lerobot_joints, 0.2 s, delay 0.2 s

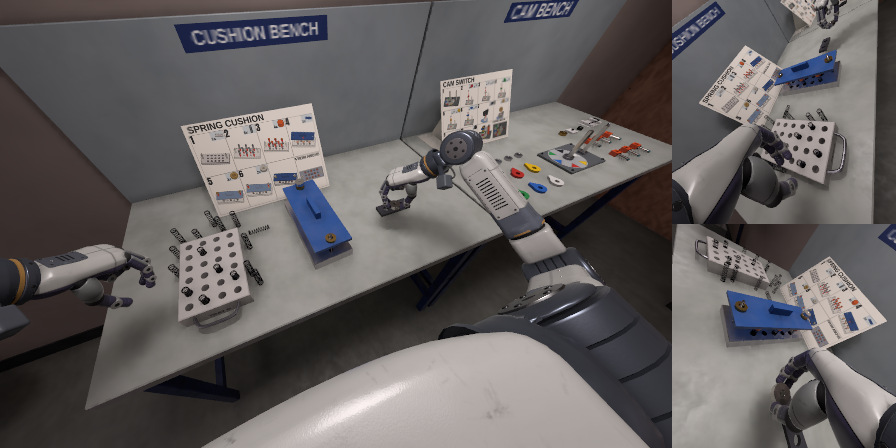R joints 10 56 8 108 79 -84 -29, 477 -384 129, 0 -1 -100, 72 70 -1, 25, tips 15 26 124, 23 66 125, 6 66 126, -10 43 56, -22 42 51. L joints 56 76 -51 130 84 -63 7, 434 232 193, -1 0 -100, -70 71 1, 25, tips 15 -27 124, 24 -67 125, 6 -67 126, -10 -40 66, -21 -39 59. Torso joints 719. Base. Camera 120 -32 587, 59 -27 -76, -41 -91 0
{"right_j1.pos": 9.8, "right_j2.pos": 55.5, "right_j3.pos": 7.6, "right_j4.pos": 107.7, "right_j5.pos": 78.8, "right_j6.pos": -83.9, "right_j7.pos": -29.5, "right_grip.pos": 26, "right_thumb_x.pos": 15.3, "right_thumb_y.pos": 26.4, "right_thumb_z.pos": 124.1, "right_index_x.pos": 23.4, "right_index_y.pos": 65.8, "right_index_z.pos": 124.8, "right_middle_x.pos": 6.1, "right_middle_y.pos": 66.4, "right_middle_z.pos": 125.6, "right_ring_x.pos": -9.8, "right_ring_y.pos": 43.4, "right_ring_z.pos": 55.5, "right_little_x.pos": -22.1, "right_little_y.pos": 41.8, "right_little_z.pos": 50.8, "left_j1.pos": 56.4, "left_j2.pos": 75.7, "left_j3.pos": -51.2, "left_j4.pos": 129.9, "left_j5.pos": 84.0, "left_j6.pos": -63.2, "left_j7.pos": 6.6, "left_grip.pos": 26, "left_thumb_x.pos": 14.9, "left_thumb_y.pos": -26.9, "left_thumb_z.pos": 124.4, "left_index_x.pos": 23.6, "left_index_y.pos": -67.2, "left_index_z.pos": 125.1, "left_middle_x.pos": 6.0, "left_middle_y.pos": -67.0, "left_middle_z.pos": 125.6, "left_ring_x.pos": -10.2, "left_ring_y.pos": -40.1, "left_ring_z.pos": 65.7, "left_little_x.pos": -21.1, "left_little_y.pos": -39.4, "left_little_z.pos": 59.2, "t1.pos": 719.4, "forward.pos": 0.0, "left.pos": 0.0, "turn_left.pos": 0.0}

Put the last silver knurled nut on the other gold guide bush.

{"right_j1.pos": 21.8, "right_j2.pos": 49.8, "right_j3.pos": -7.3, "right_j4.pos": 115.4, "right_j5.pos": 77.7, "right_j6.pos": -87.1, "right_j7.pos": -24.7, "right_grip.pos": 11, "right_thumb_x.pos": 15.9, "right_thumb_y.pos": 39.6, "right_thumb_z.pos": 120.9, "right_index_x.pos": 23.4, "right_index_y.pos": 60.3, "right_index_z.pos": 123.4, "right_middle_x.pos": 5.9, "right_middle_y.pos": 58.4, "right_middle_z.pos": 123.0, "right_ring_x.pos": -9.9, "right_ring_y.pos": 42.8, "right_ring_z.pos": 55.8, "right_little_x.pos": -21.6, "right_little_y.pos": 41.5, "right_little_z.pos": 51.1, "left_j1.pos": 56.4, "left_j2.pos": 75.7, "left_j3.pos": -51.2, "left_j4.pos": 129.9, "left_j5.pos": 84.1, "left_j6.pos": -63.1, "left_j7.pos": 6.5, "left_grip.pos": 27, "left_thumb_x.pos": 15.0, "left_thumb_y.pos": -27.0, "left_thumb_z.pos": 124.4, "left_index_x.pos": 23.5, "left_index_y.pos": -67.1, "left_index_z.pos": 125.1, "left_middle_x.pos": 6.0, "left_middle_y.pos": -67.0, "left_middle_z.pos": 125.6, "left_ring_x.pos": -10.3, "left_ring_y.pos": -40.0, "left_ring_z.pos": 65.7, "left_little_x.pos": -21.5, "left_little_y.pos": -39.4, "left_little_z.pos": 58.5, "t1.pos": 719.4, "forward.pos": -0.1, "left.pos": -0.2, "turn_left.pos": 0.0}
